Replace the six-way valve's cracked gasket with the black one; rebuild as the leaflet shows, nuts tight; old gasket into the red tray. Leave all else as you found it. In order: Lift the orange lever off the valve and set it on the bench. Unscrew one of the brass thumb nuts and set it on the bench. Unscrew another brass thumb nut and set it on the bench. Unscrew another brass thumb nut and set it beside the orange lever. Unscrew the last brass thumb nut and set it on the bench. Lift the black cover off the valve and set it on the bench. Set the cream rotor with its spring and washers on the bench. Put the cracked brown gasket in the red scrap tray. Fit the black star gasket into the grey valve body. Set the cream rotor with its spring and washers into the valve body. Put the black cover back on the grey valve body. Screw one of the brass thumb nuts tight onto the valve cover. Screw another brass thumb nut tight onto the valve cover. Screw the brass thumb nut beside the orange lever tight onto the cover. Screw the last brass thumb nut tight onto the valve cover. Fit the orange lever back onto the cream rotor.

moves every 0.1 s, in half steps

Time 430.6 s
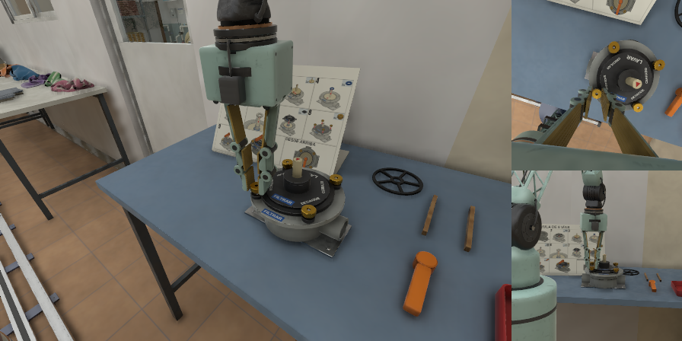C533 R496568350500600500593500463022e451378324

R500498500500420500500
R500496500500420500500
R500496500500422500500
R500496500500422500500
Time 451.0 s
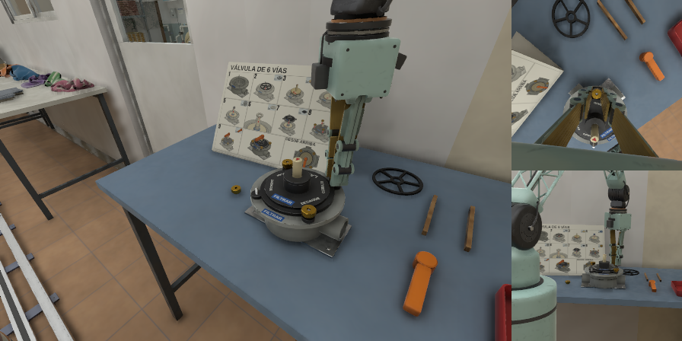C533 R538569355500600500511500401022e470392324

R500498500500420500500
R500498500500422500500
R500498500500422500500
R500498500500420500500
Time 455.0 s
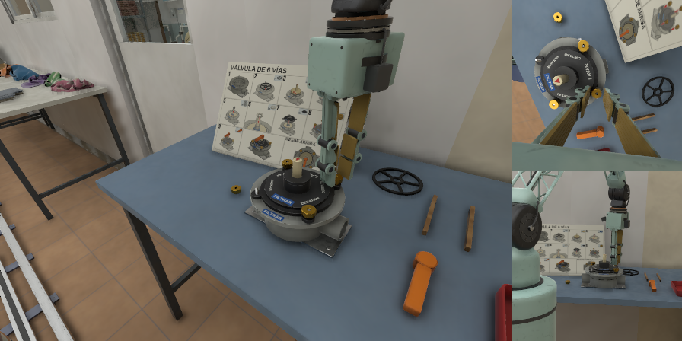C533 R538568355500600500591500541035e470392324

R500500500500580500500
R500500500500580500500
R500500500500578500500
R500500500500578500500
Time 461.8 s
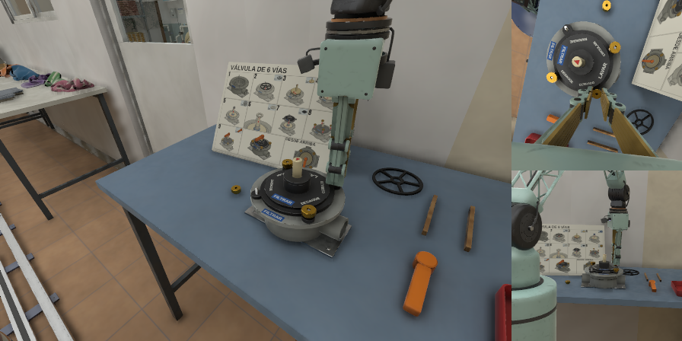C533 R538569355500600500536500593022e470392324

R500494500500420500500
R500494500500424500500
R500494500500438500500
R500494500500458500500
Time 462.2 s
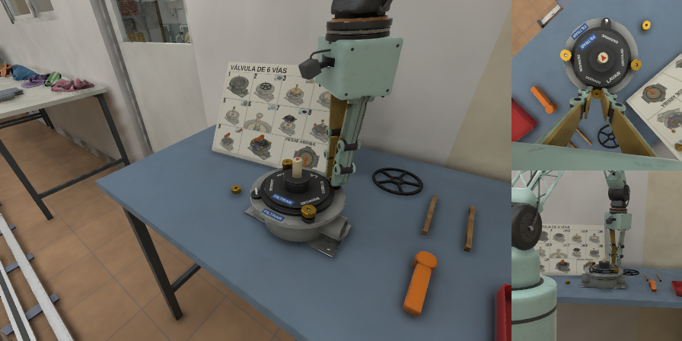C533 R538569355500600500485500599022e470392324

R500494500500478500500
hold
hold
R500494500500500500513
hold
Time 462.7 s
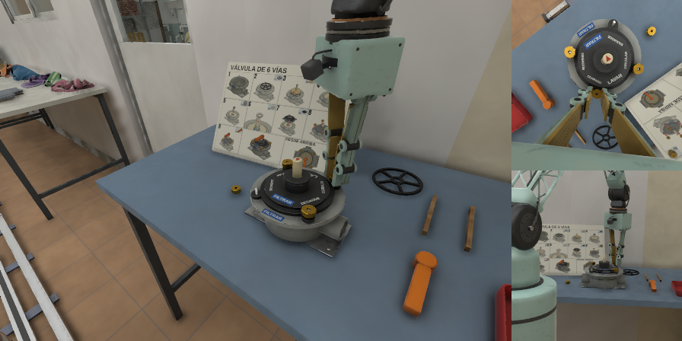C533 R538569355500600500479500598022e470392324

hold
hold
R498500499500502500500
R498502499500514500500
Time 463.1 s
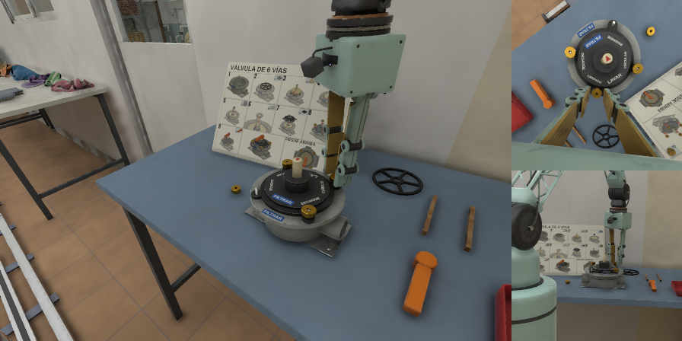C533 R538568355500600500480500598035e470392324

R500500500500530500500
R500502500500550500500
R500502500500568500500
R500500500500578500500
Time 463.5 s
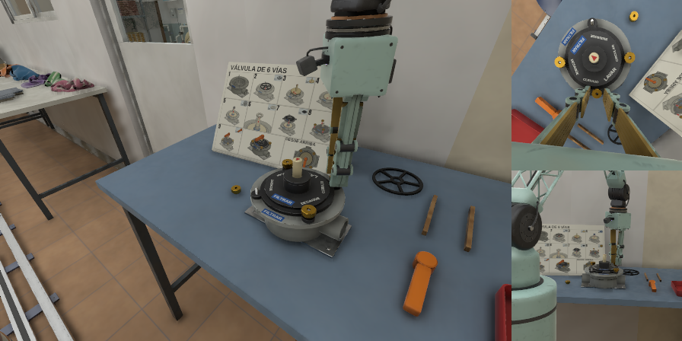C533 R538568355500600500516500599035e470392324

R500500500500580500500
R500500500500580500500
R500500500500580500500
R500500500500580500500
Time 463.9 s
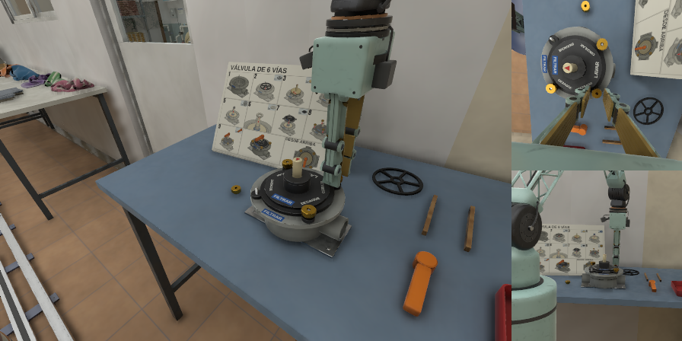C533 R538568355500600500570500571035e470392324

R500500500500580500500
R500500500500578500500
R500502500500578500500
R500502500500580500500
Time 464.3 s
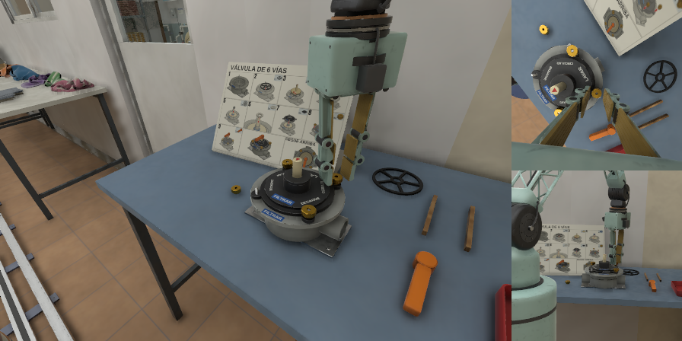C533 R538568355500600500598500519035e470392324

R500500500500580500500
R500500500500580500500
R500500500500580500500
R500500500500580500500
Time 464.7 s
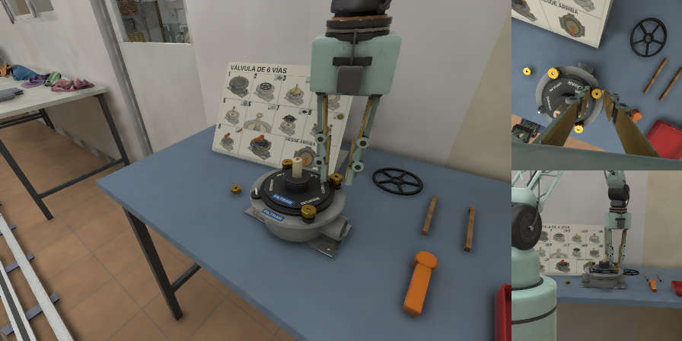C533 R538568355500600500591500458035e470392324

R500500500500578500500
R500500500500578500500
R500502500500580500500
R500500500500580500500
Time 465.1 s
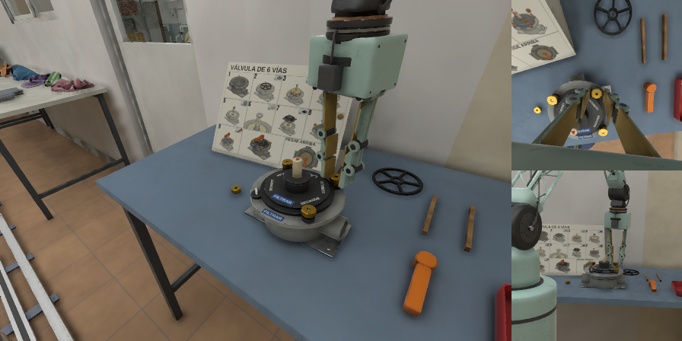C533 R538568355500600500551500414035e470392324

R500500500500580500500
R500500500500578500500
R500500500500578500500
R500500500500580500500
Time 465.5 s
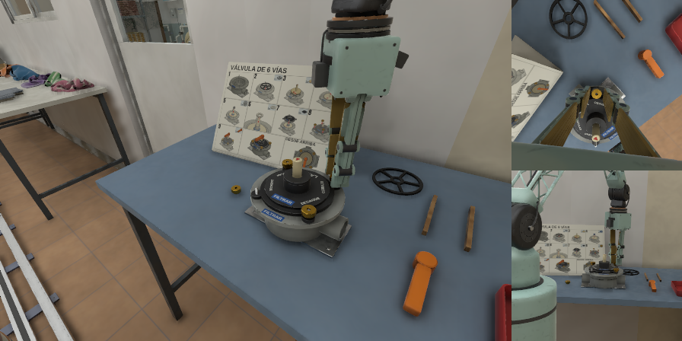C533 R538568355500600500492499400035e470392324

R500500500500580500500
R500502500500580500500
R500502500500580500500
R499500502501578498500
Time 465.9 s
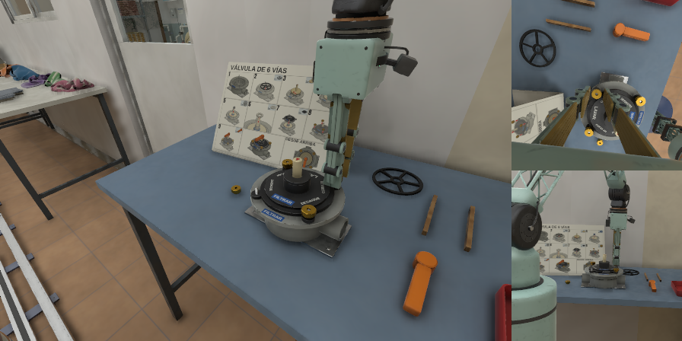C533 R538569355500600500436499423035e470392324

R499500502501578498500
R500500500500578500500
R500500500500564500500
R500500500500544500477
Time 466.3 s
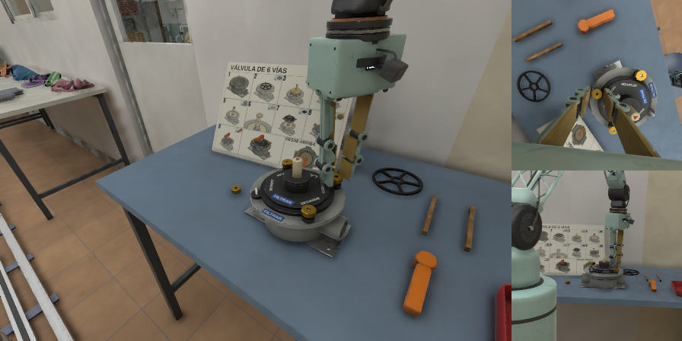C533 R538569355500600500405500469035e470392324

R500500500500524500500
hold
hold
hold
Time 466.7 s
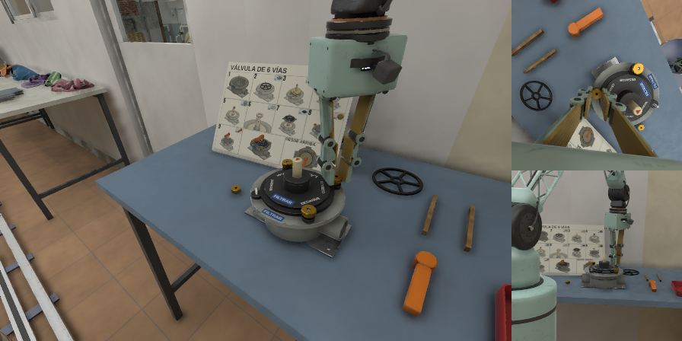C533 R538569355500600500402500480022e470392324

hold
hold
R500500500500488500500
R500500500500472500500
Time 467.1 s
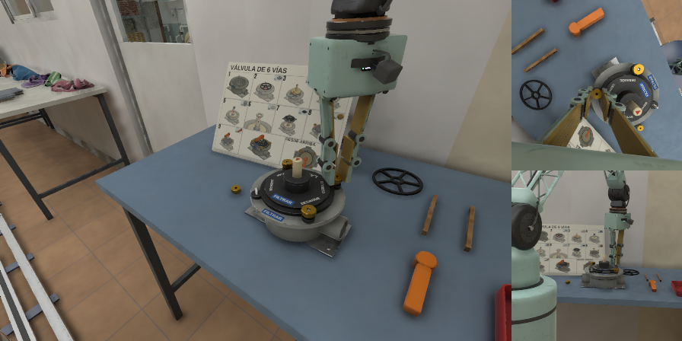C533 R538569355500600500403500476022e470392324

R500500500500452500500
R500498500500432500500
R500498500500422500500
R500498500500420500500
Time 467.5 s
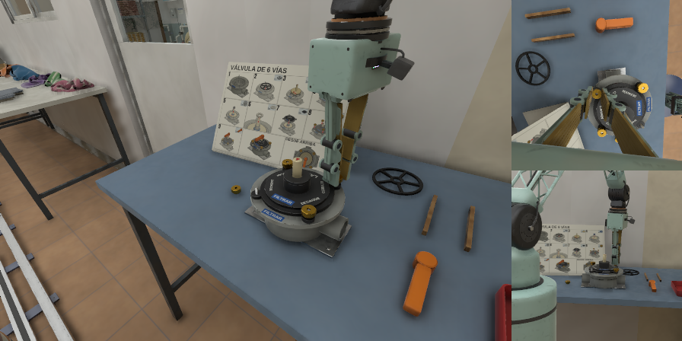C533 R538569355500600500425500434022e470392324

R500498500500422500500
R500498500500420500500
R500498500500420500500
R500498500500420500500
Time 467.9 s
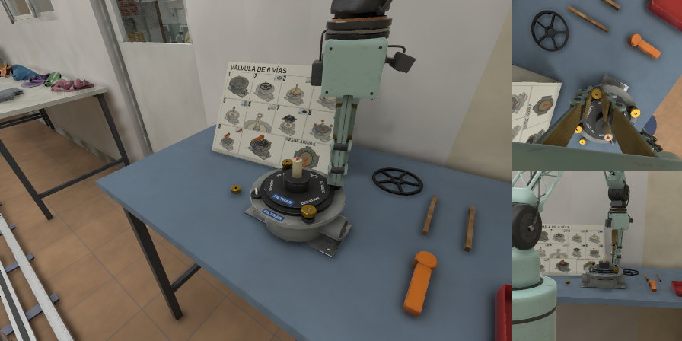C533 R538569355500600500476500403022e470392324

R500498500500420500500
R500498500500422500500
R500496500500420500500
R500496500500420500500
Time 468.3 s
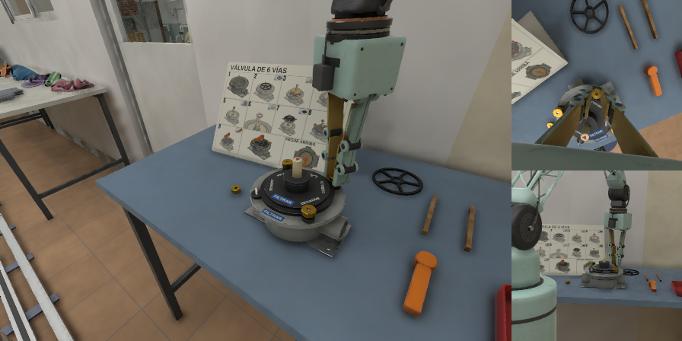C533 R538569355500600500536500407022e470392324

R500496500500420500500
R500496500500422500500
R500496500498420499500
R500496500500420500500
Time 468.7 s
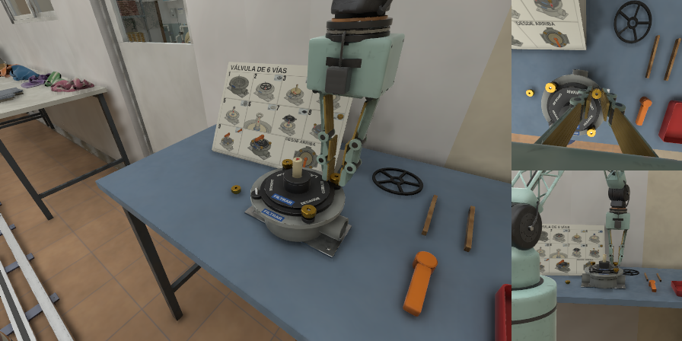C533 R538569355500600500583500444022e470392324

R500496500500420500500
R500496500500420500500
R500496500498420499500
R500496500500420500500
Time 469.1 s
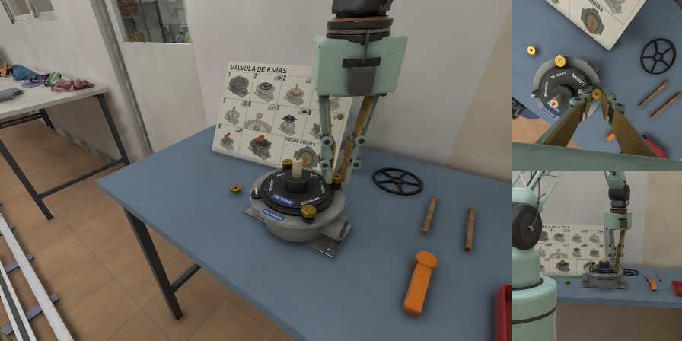C533 R538569355500600500600500502022e470392324

R500494500500420500500
R500494500500422500500
R500494500498420499500
R500494500500420500500
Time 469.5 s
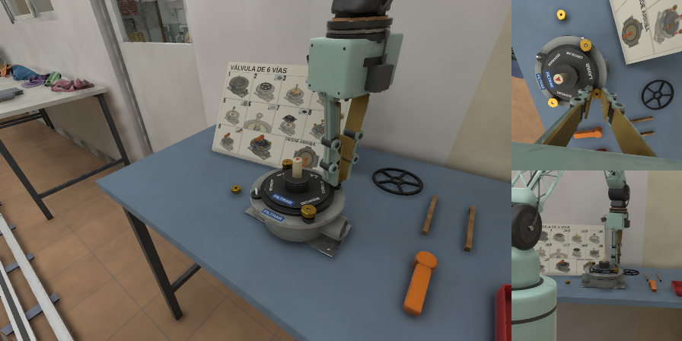C533 R538569355500600500581500559022e470392324

R500494500500420500500
R500494500500420500500
R500494500501420498500
R500494500500422500500
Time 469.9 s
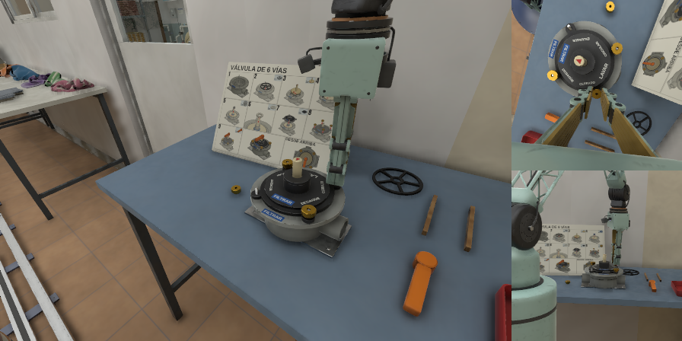C533 R538569355500600500532500595022e470392324

R500494500500422500500
R500494500500434500500
R500494500501454498500
R500494500500474500500
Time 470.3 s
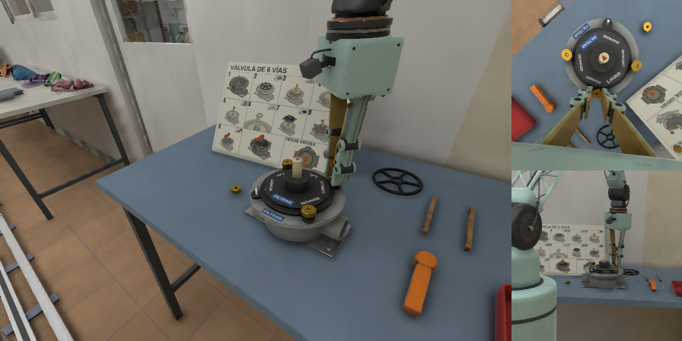C533 R538569355500600500483500599022e470392324

hold
hold
R500494500501500498513
hold
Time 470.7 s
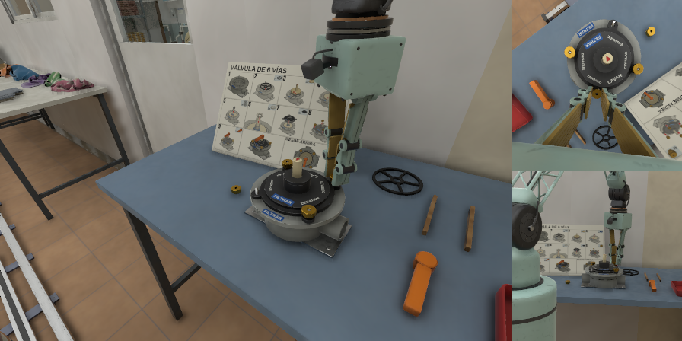C533 R538569355500600500479500598022e470392324

hold
hold
hold
R498500499500512500500
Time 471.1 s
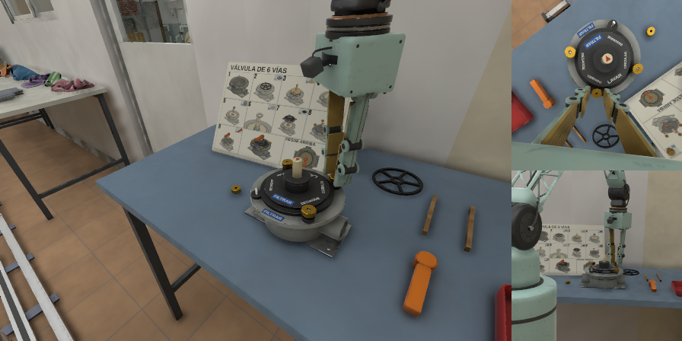C533 R538568355500600500479500598035e469391324

R500500500500526500500
R500500500500546500500
R500502500499566502500
R500500500500578500500
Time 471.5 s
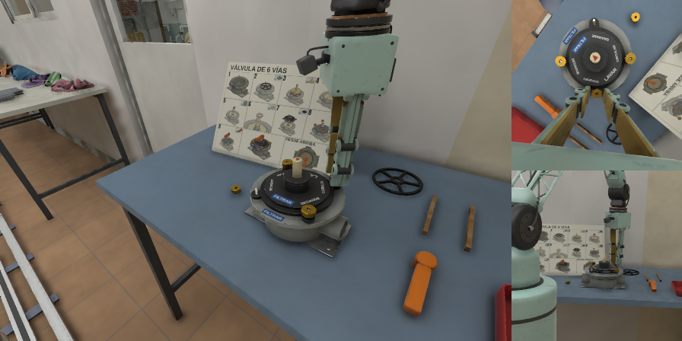C533 R538568355500600500513500599035e470392324

R500500500500580500500
R498500499500580500500
R500502500500580500500
R500500500500578500500
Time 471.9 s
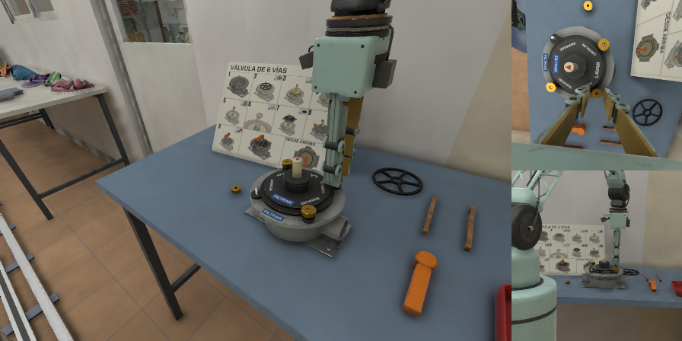C533 R538568355500600500568500573035e470392324

R500500500500578500500
R500500500500580500500
R500500500500580500500
R500500500500580500500
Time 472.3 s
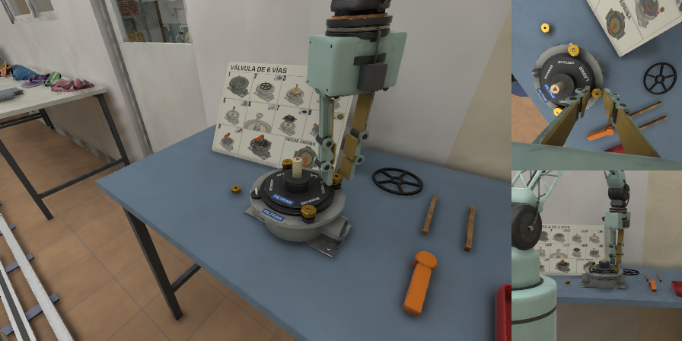C533 R538568355500600500598500521035e470392324

R500502500500580500500
R500502500500578500500
R500500500500578500500
R500500500500580500500
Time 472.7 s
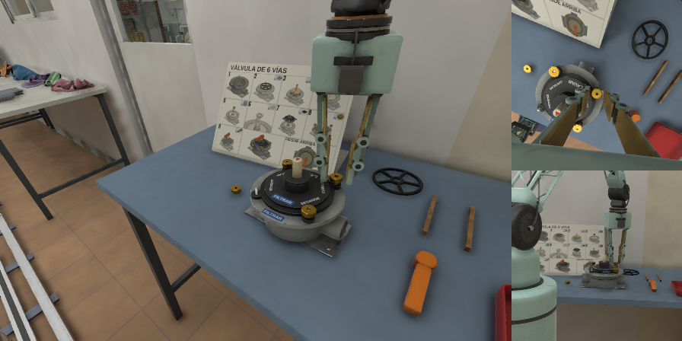C533 R538568355500600500592500462035e470392324

R500500500500580500500
R500500500500580500500
R500500500500580500500
R500500500500578500500
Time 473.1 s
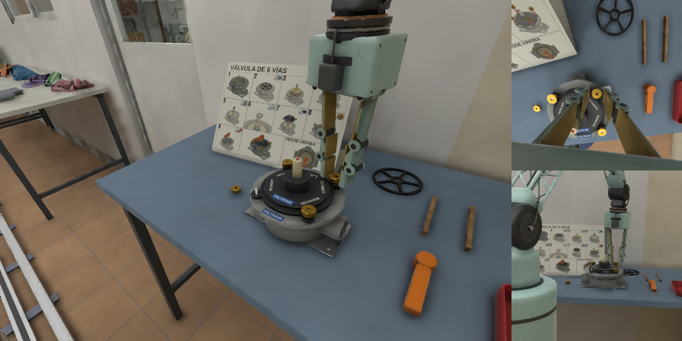C533 R538568355500600500553500415035e470392324

R500500500500578500500
R500502500500580500500
R500502500500580500500
R500500500500580500500
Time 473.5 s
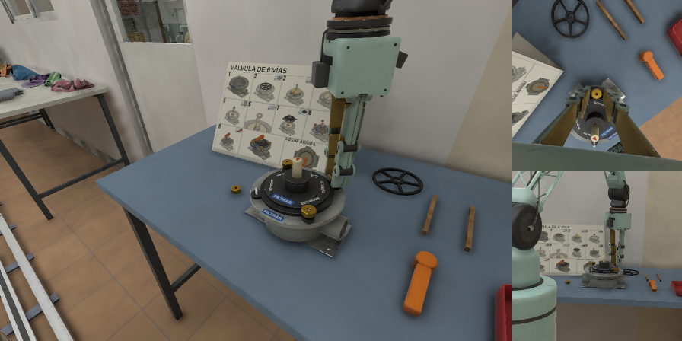C533 R538568355500600500495500400035e470392324

R500500500500580500500
R500500500500580500500
R500500500500580500500
R500500500500578500500
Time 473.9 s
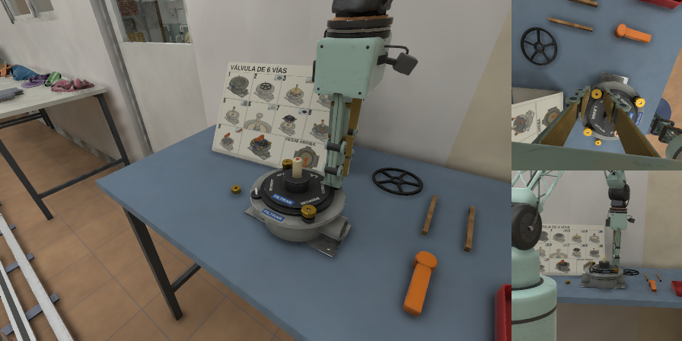C533 R538568355500600500438499421035e470392324

R500500500500578500500
R500502500500580500500
R500500500501568498500
R500500500501548498477
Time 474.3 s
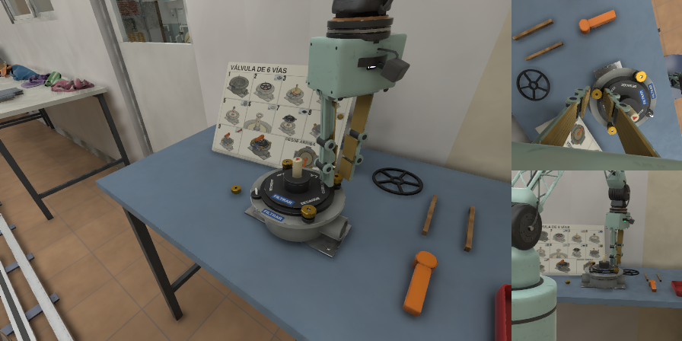C533 R538569355500600500405500468035e470392324

R499500502500528500500
hold
R500500500
hold
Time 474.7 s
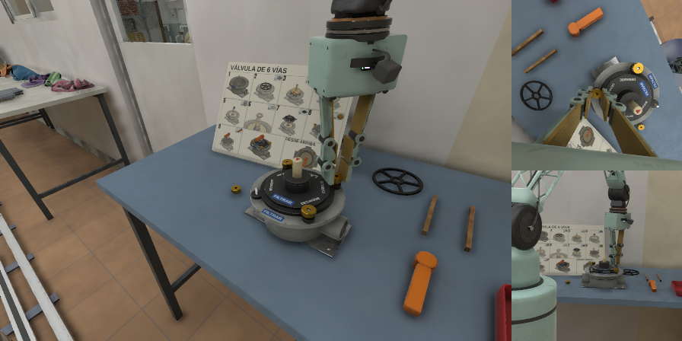C533 R538569355500600500402500480022e470392324

hold
hold
R500498500500490500500
R500498500500476500500
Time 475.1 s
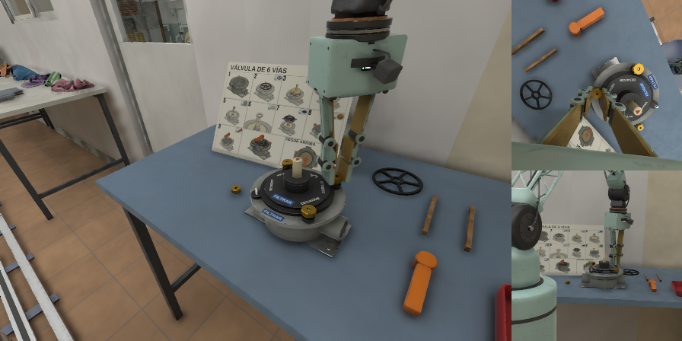C533 R538569355500600500403500477022e470392324

R500498500500456500500
R501498498500436500500
R501498498500424500500
R500498500500420500500
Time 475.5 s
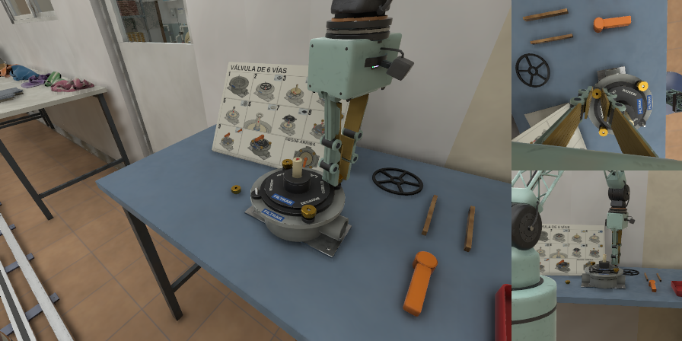C533 R537569355500600500422500437022e470392324

R500498500500420500500
R500498500500420500500
R501498498500422500500
R501498498500420500500
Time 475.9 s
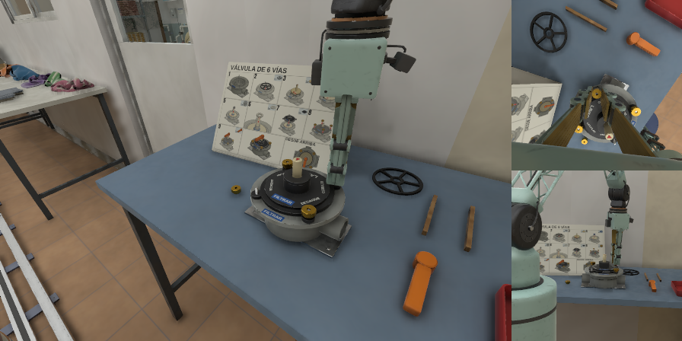C533 R537569355500600500473500404022e470392324

R500496500500420500500
R500496500500420500500
R500496500500420500500
R500496500500422500500
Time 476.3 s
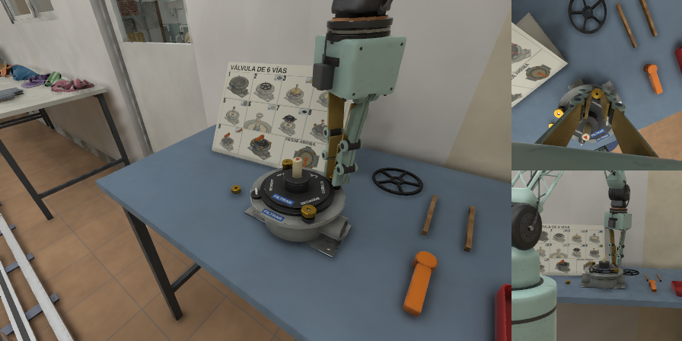C533 R537569355500600500533500406022e470392324

R500496500498420499500
R500496500500420500500
R500496500500420500500
R500496500500420500500
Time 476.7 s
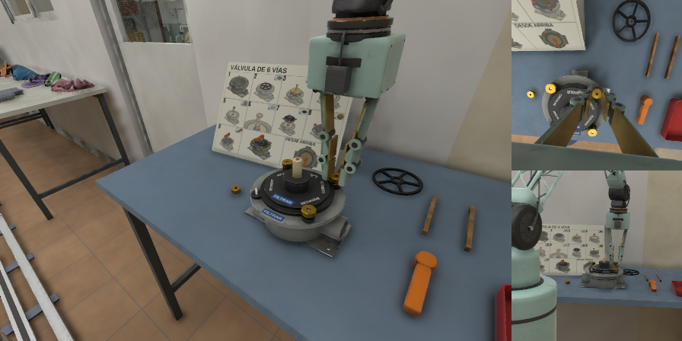C533 R538568355500600500581500442022e470392324

R500496500500420500500
R500496500500422500500
R500494500500422500500
R500494500500420500500
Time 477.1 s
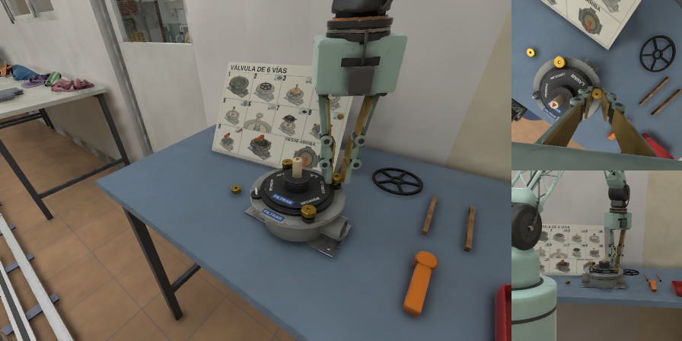C533 R538568355500600500600500499022e470392324

R499494502501420498500
R499494502500420500500
R500494500500420500500
R500494500500420500500
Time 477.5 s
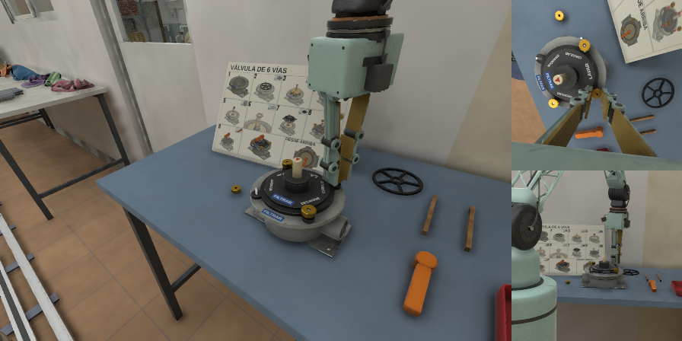C533 R538568355500600500582500557022e470392324

R500496500500420500500
R500502500500420500500
R498500499500422500500
R500498500500422500500
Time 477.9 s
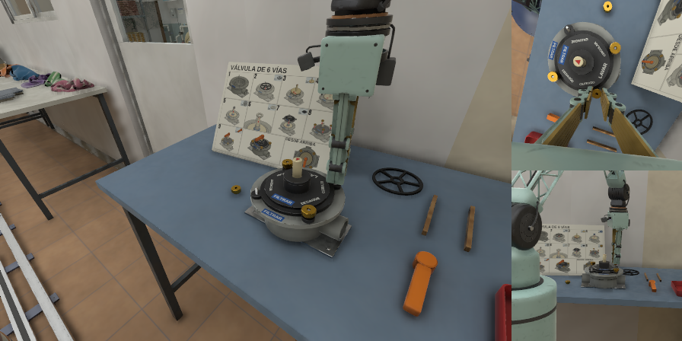C533 R538568355500600500535500594022e469392324

R500498500500420500500
R500500500500430500500
R500500500500450500500
R500500500500472500500
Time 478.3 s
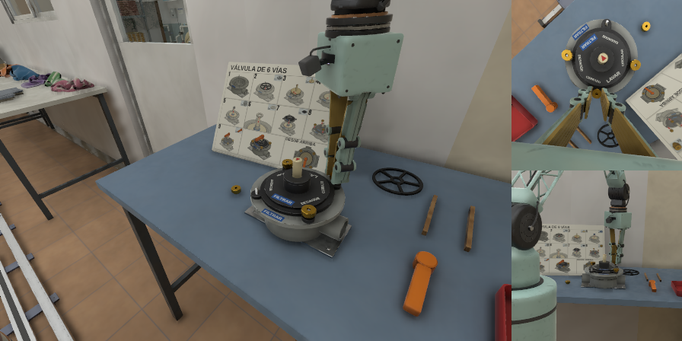C533 R538568355500600500484500599022e469391324

R500500500500488500500
hold
hold
R500496500500512500500
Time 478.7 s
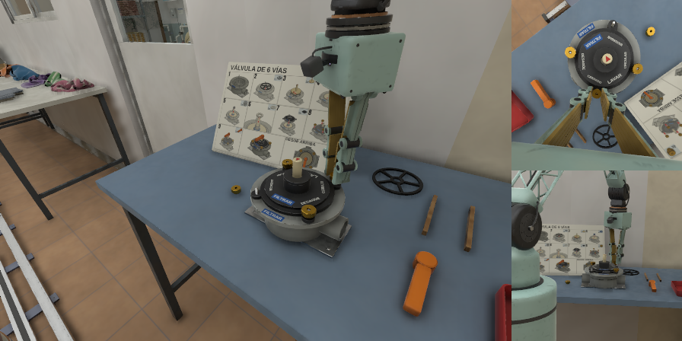C533 R538568355500600500479500598022e469391324

R500490500500526500500
R500482500500546500500
R500476500500564500500
R500472500500572500500
